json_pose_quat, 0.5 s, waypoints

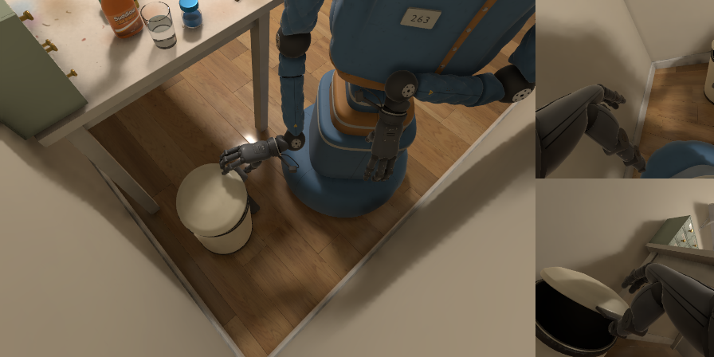R 275 -452 442, 22 -64 -74, 25 -69 67, 67, tips 17 5 124, 27 88 125, 6 89 125, -16 89 121. L 284 -51 591, -10 0 -100, -100 0 10, 96, tips 17 13 122, 29 -106 123, 6 -107 125, -18 -107 121. Camera 712 -328 1365, -41 -1 -91, -5 100 1
{"right": {"position": [0.275, -0.452, 0.442], "rotation": [0.357, 0.918, 0.160, 0.060], "gripper": 0.067, "thumb": [0.017, 0.005, 0.124], "index": [0.027, 0.088, 0.125], "middle": [0.006, 0.089, 0.125], "ring": [-0.016, 0.089, 0.121]}, "left": {"position": [0.284, -0.051, 0.591], "rotation": [0.034, 0.707, -0.706, -0.035], "gripper": 0.096, "thumb": [0.017, 0.013, 0.122], "index": [0.029, -0.106, 0.123], "middle": [0.006, -0.107, 0.125], "ring": [-0.018, -0.107, 0.121]}}

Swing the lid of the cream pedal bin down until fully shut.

{"right": {"position": [0.275, -0.452, 0.443], "rotation": [0.358, 0.918, 0.160, 0.061], "gripper": 0.065, "thumb": [0.017, 0.006, 0.124], "middle": [0.006, 0.088, 0.125], "ring": [-0.017, 0.089, 0.121]}, "left": {"position": [0.278, -0.050, 0.541], "rotation": [0.046, 0.706, -0.705, -0.048]}}
